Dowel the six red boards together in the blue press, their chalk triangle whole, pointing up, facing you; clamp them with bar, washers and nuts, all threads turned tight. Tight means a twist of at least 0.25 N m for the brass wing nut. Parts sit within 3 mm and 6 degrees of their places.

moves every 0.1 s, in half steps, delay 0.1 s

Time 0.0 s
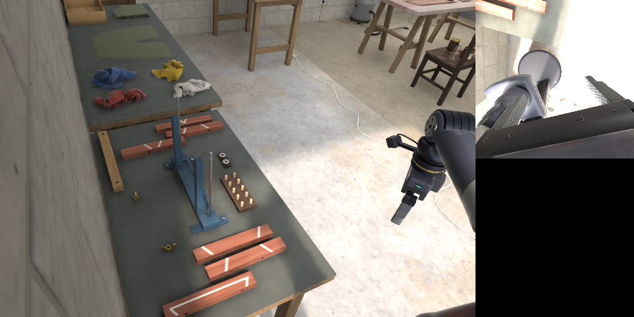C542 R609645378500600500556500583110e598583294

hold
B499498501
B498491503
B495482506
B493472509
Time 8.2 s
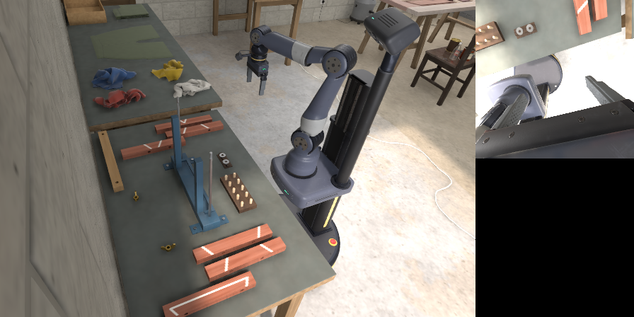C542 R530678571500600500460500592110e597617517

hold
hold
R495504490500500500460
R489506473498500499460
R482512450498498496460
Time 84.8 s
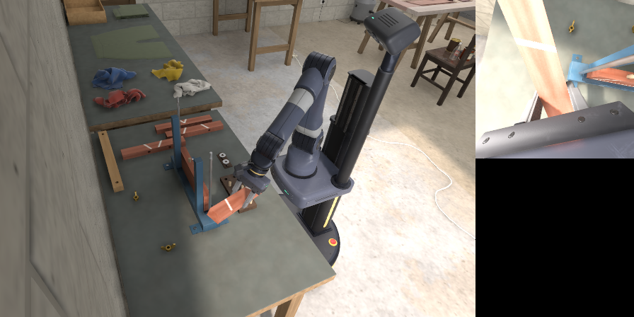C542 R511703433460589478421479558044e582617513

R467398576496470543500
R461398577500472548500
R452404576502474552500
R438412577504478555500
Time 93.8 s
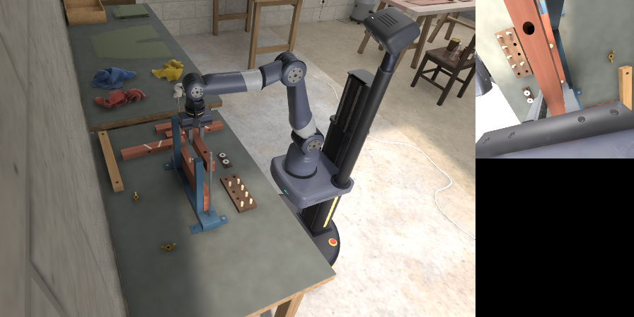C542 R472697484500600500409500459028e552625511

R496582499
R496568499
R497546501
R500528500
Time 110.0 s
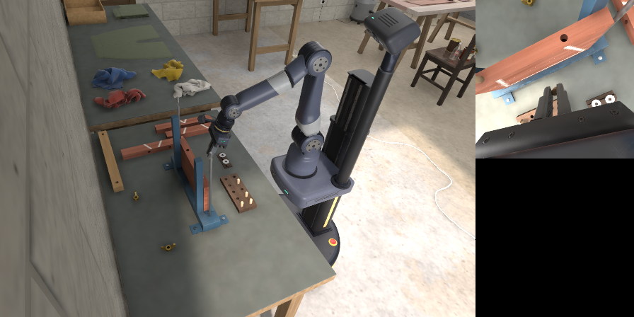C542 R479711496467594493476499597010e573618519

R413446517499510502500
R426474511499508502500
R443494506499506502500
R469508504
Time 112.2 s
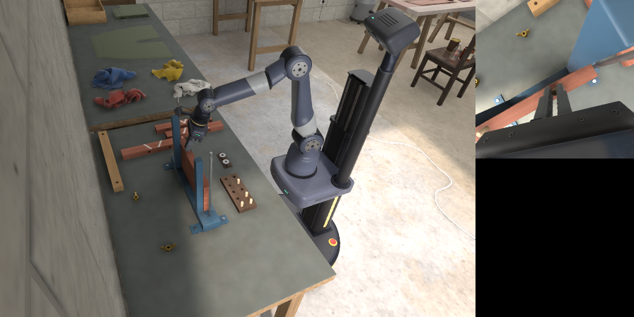C542 R462712498466594494482500598010e558622517

R500502500
hold
hold
R500500500500500500540
R500500500500500500540
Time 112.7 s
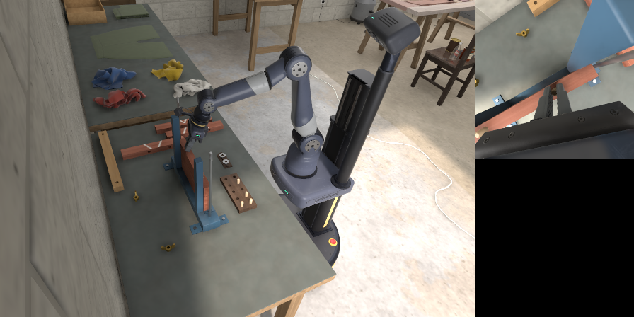C542 R462712498466594494482500598015e558622517

R500498500500500500540
R502498501500500500533
hold
R501498503
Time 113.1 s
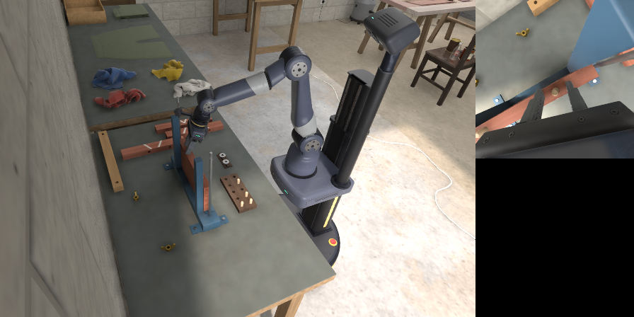C542 R462712498466594494482500598051e558622517

R499492502
R500484500
R502468501
R505456508
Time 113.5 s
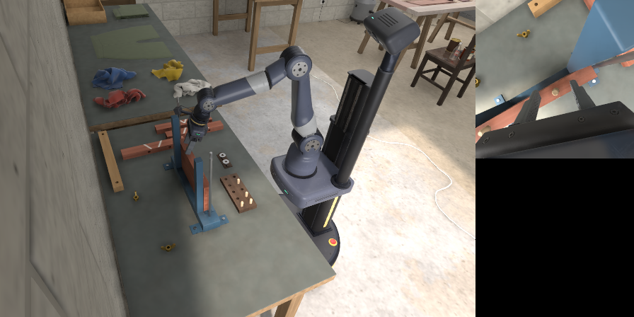C542 R462709498466594494482500598057e559621517

R510466540500498493500
R516486578502496487500
R515510605504494483500
R508526615505494484500
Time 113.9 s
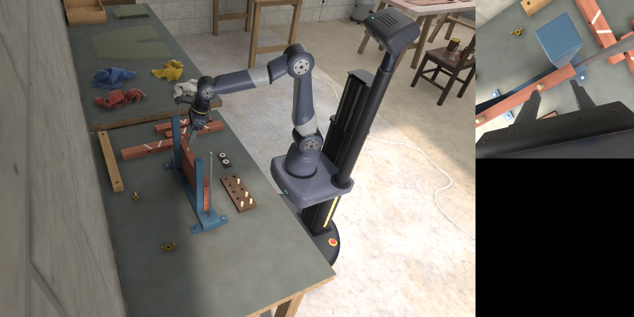C542 R464705513474596494479500598057e560621521

R500540620505492484500
R497546618507492486500
R493554620507492486500
R493554617506492487500
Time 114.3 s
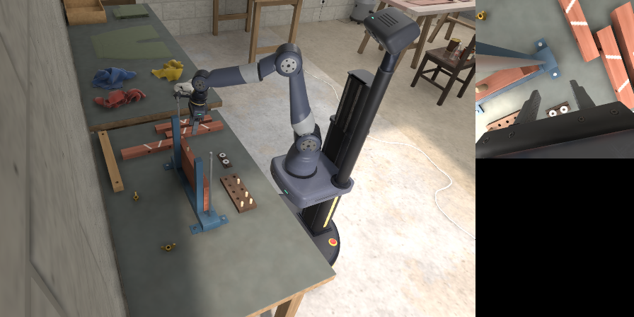C542 R463715539485599497473499596057e551625529

R494556615503492488500
R495558614505490489500
R494560615504490491500
R495558609504490491500
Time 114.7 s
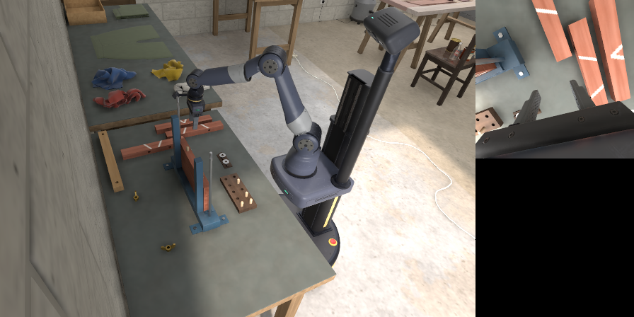C542 R462728563494600498466499594057e539633540

R496558605503490492500
R497554589502492494500
R499550564503494495500
R500544536502496497500
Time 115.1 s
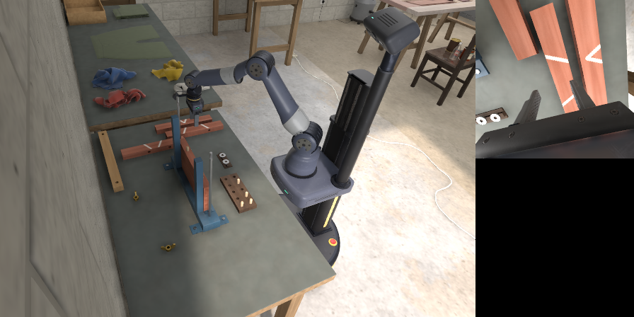C542 R461740583500600499460501592057e531643550

R502532516
R501520506
hold
R501502498
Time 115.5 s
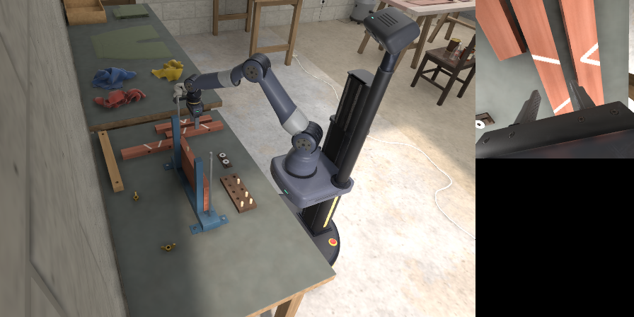C542 R461746585500600499460501591057e529646552

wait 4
R501498498
hold
hold
hold
R503504499
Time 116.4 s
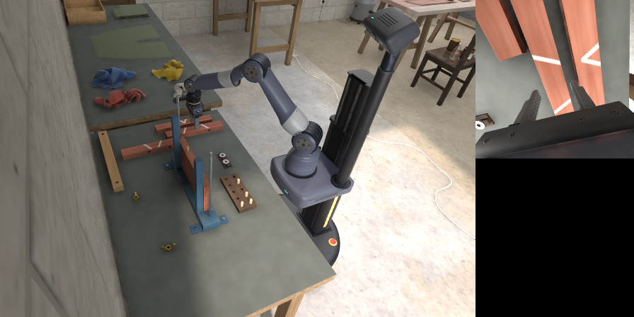C542 R461745585500600500460500591057e529645552

R503510499
R503520499
R503528502
R502534501
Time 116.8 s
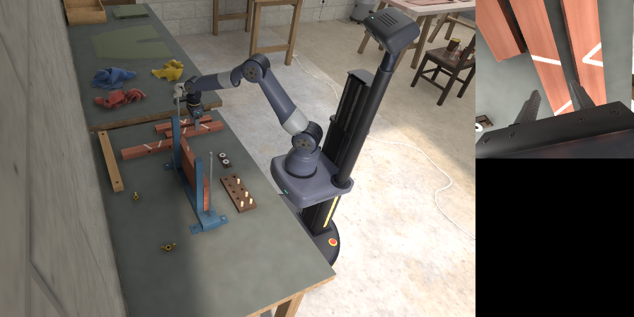C542 R462749585500600500460500591057e528647553

R503534499
R501528498
R500518500
hold
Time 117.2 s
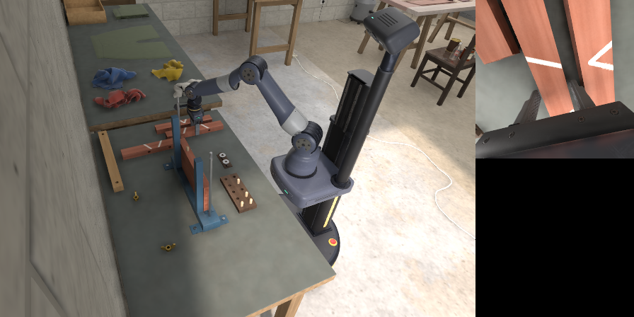C542 R462756585500600500460500591057e525650554

hold
R503498499
hold
R501498498500500500460
R501498498500500500460
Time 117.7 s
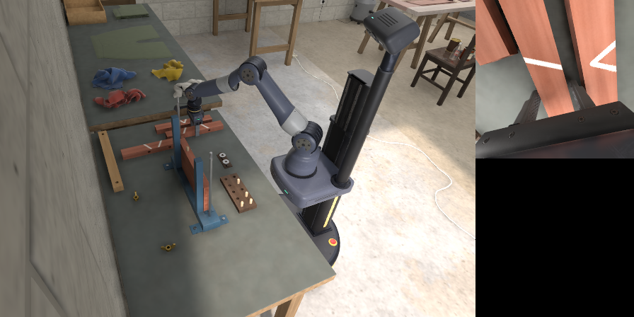C542 R462756585500600500460500591057e525650554

R500498500500498500460
R502500501500500500460
R503498499500500500490
R503492499500500500490
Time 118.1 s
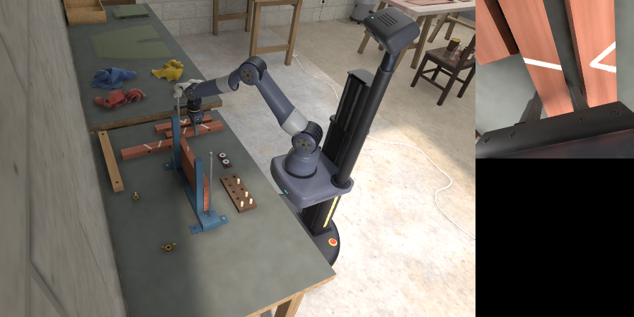C542 R462756585500600500459500591044e525650554

R501480498500500500490
R500462500
R504446498502498501500
R514432485505492510500
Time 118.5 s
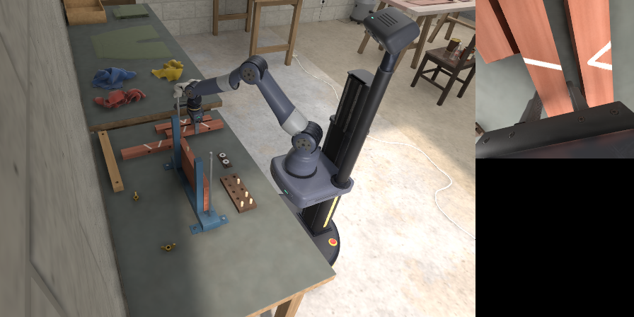C542 R462751585500600500459500591044e528646553

R526424467510482518500
R540420450514474523500
R552422436516470527500
R558424426518468531500
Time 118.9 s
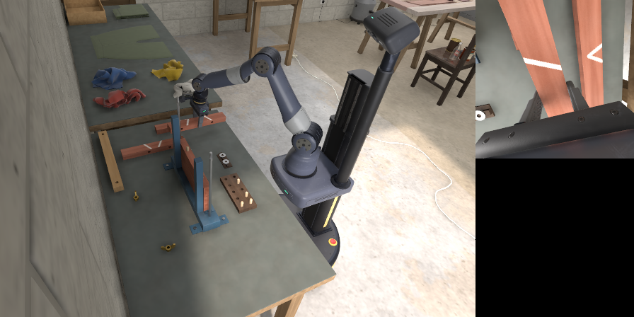C542 R468735577485599507447486584044e546629542

R561424418520466532500
R557428413520466532500
R550428409520464535500
R535430403518464538500
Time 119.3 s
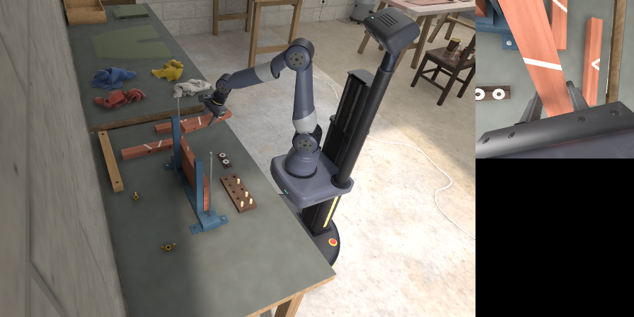C542 R480719559459590514435460564044e575617527

R520428393516464541500
R507430390513464542500
R499428385512462544500
R493426383509462544500
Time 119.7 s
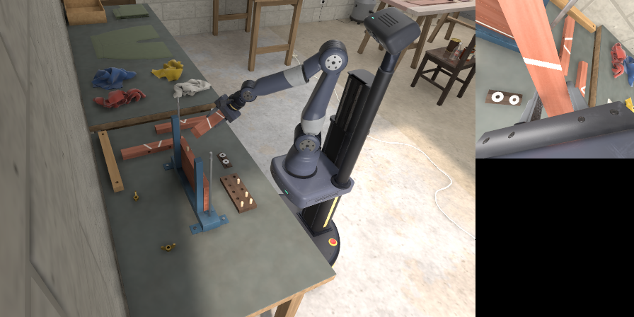C542 R484703536430571509437433540044e599617522

R488426382508462543500
R485424380506462545500
R482422378506460545500
R477422378506460545500
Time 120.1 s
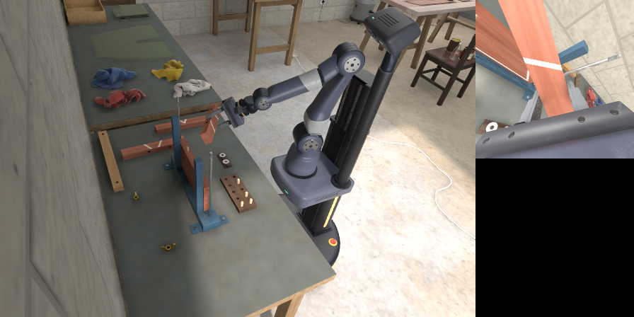C542 R482687511411544490455413519044e607618526

R469424379508462546500
R448430390510466547500
R426440409509470544500
R420466433506476535500
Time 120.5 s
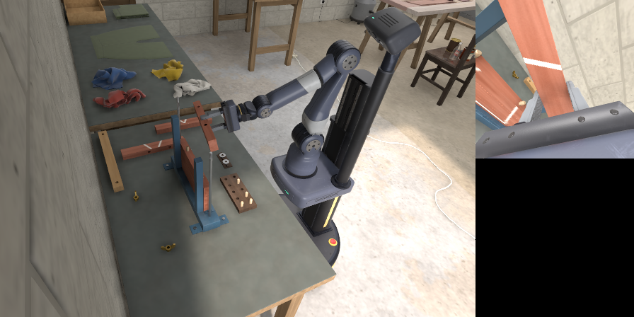C542 R474672487406514468484401504044e594616525

R429494458502484525500
R455510480502494516500
R482516495
R497510501500500500500
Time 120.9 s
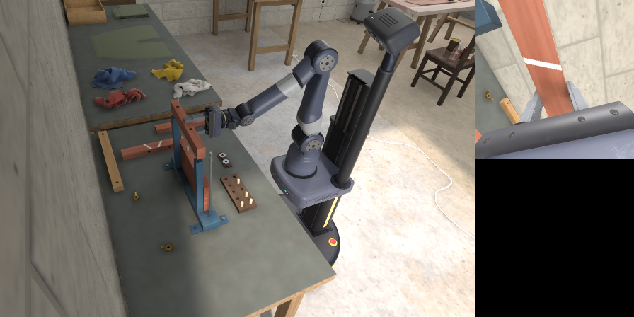C542 R462671479409500459500400500044e579617520

hold
hold
hold
R501498503
hold
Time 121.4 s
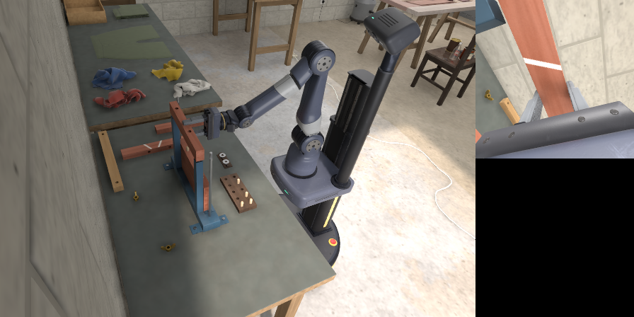C542 R462672479409500459500400500044e578617520

R499500502
R499504502
R499510502497500501500
R501514503
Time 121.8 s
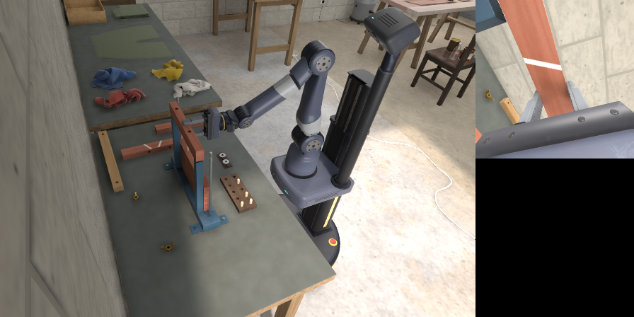C542 R462674479409500459500400501044e577617520

R501512503
R501506503
R500502500
R500500500
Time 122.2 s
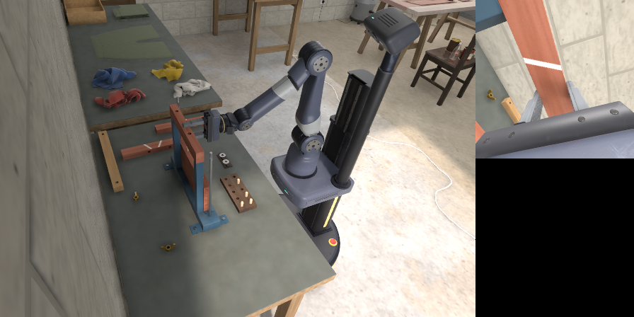C542 R462676480409500459500400501044e575617520

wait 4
R501500503
R499500504
hold
hold
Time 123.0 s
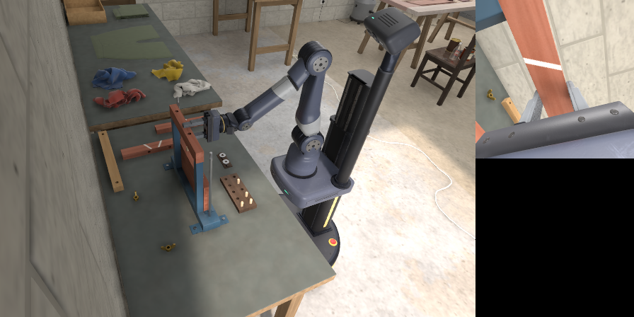C542 R461676480409500459500400501044e575617520

hold
R500500500500500500511
hold
hold
hold
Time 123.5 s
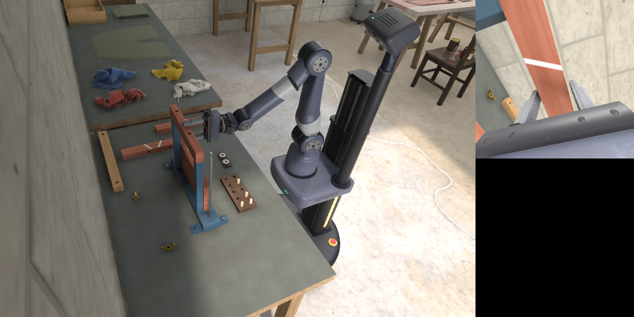C542 R461676480409500459500400501055e575617520

R505500503
R512500508
R526498512
R540496519501500498500
